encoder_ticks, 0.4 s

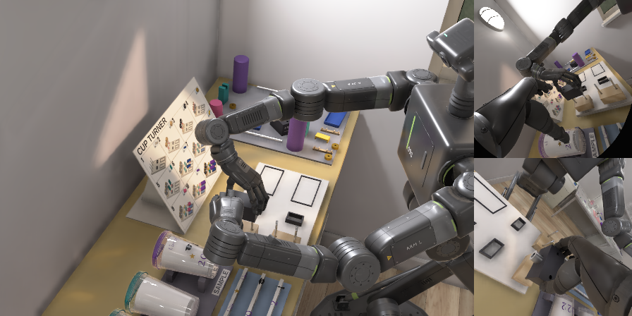R joints 90 -3 -88 28 123 -104 -125, 526 13 957, 5 15 -99, -93 38 1, 74, tips 16 4 125, 21 92 126, 4 93 125, -13 92 122, -28 89 109. L joints 70 20 -14 47 91 -108 -75, 571 180 1044, -3 -45 -89, 11 89 -45, 96, tips 15 12 123, 21 -106 124, 4 -106 125, -13 -107 122, -28 -104 102. Torso joints 295. Base. Camera 669 1136 2029, -8 -77 -63, -100 6 6
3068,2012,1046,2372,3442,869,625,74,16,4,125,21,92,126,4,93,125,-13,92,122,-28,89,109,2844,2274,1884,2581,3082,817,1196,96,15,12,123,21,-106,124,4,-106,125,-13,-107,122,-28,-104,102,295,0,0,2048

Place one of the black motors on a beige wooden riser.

3061,2011,1046,2370,3438,873,620,59,16,48,117,21,69,125,4,78,123,-12,86,122,-28,89,109,2844,2274,1884,2581,3082,817,1197,96,15,12,123,21,-106,124,4,-106,125,-13,-107,122,-28,-104,102,295,0,0,2048
